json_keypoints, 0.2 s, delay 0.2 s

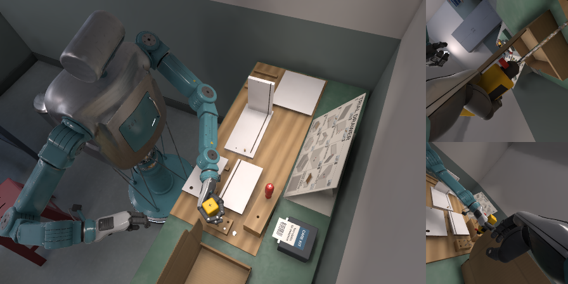R 407 -357 305, 33 27 -90, 69 58 43, 23, tips 15 28 124, 24 66 125, 6 66 125. L 616 -217 236, 93 -37 -3, 37 93 -5, 0, tips 20 -54 100, 21 -53 114, 5 -42 99. Base. Camera 800 -429 1172, -32 42 -85, 89 45 -11
{"right": {"points": [367.1, -389.4, 413.8, 392.0, -369.0, 296.2, 421.5, -344.1, 314.5], "thumb": [15.4, 27.9, 124.4], "index": [23.6, 65.7, 125.1], "middle": [6.0, 65.6, 124.9]}, "left": {"points": [504.3, -172.9, 240.5, 619.3, -208.2, 236.0, 611.9, -226.8, 236.9], "thumb": [19.8, -54.5, 100.0], "index": [21.3, -53.0, 114.3], "middle": [5.1, -41.6, 99.1]}, "base": [0.0, 0.0, 0.000]}

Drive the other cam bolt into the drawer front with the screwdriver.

{"right": {"points": [367.3, -389.4, 413.7, 392.1, -369.1, 296.1, 421.8, -344.0, 314.6], "thumb": [15.4, 28.1, 123.9]}, "left": {"points": [504.8, -172.0, 237.6, 619.8, -207.2, 232.9, 612.5, -225.8, 233.8], "thumb": [24.9, -77.6, 78.0], "index": [20.2, -37.8, 105.6], "middle": [5.8, -31.8, 86.2]}, "base": [0.0, -0.1, 0.000]}
